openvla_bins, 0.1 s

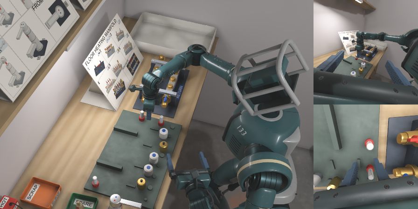R -33 41 1798, -3 67 74, 12 -73 67, 42. L 99 184 1367, -19 -68 71, 97 -2 24, 110. Base. Camera 2241, 4 -67 -74

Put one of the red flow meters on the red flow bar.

128 128 128 128 128 128 96 128 128 128 128 128 128 255 128 128 128
